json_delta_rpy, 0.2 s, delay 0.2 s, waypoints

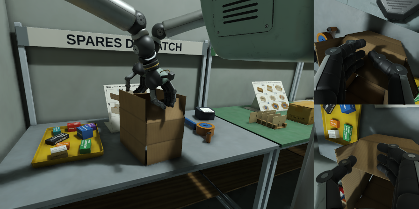R 647 23 1095, 12 39 -91, 7 -92 -38, 40, tips 0 -29 144, 23 28 146, 0 28 147, -23 28 146. L 398 3 1078, -11 -38 -92, -6 92 -38, 4, tips 0 12 144, 23 -10 147, 0 -10 146, -23 -11 147. Base. Camera -122 407 1247, 79 -55 -25, -56 -83 3

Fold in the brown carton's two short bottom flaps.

{"right": {"position": {"x": -35.8, "y": -1.5, "z": -29.7}, "rotation": {"roll": 0.0, "pitch": -2.5, "yaw": 0.0}, "thumb": {"thumb_x": 0.0, "thumb_y": -0.2, "thumb_z": 0.0}, "index": {"index_x": 0.0, "index_y": 0.3, "index_z": 0.1}, "middle": {"middle_x": 0.0, "middle_y": 0.2, "middle_z": 0.0}, "ring": {"ring_x": 0.0, "ring_y": 0.5, "ring_z": 0.8}}, "left": {"position": {"x": 34.6, "y": 1.5, "z": -27.9}, "rotation": {"roll": -0.1, "pitch": 2.6, "yaw": 0.0}, "grip": 0.04, "thumb": {"thumb_x": 0.0, "thumb_y": 0.4, "thumb_z": 0.2}, "index": {"index_x": 0.0, "index_y": -0.4, "index_z": 0.1}, "middle": {"middle_x": 0.0, "middle_y": -0.3, "middle_z": 0.1}, "ring": {"ring_x": 0.0, "ring_y": 1.0, "ring_z": -0.4}}, "base": {"forward": 0.2, "left": 0.1, "turn_left": 0.0}}
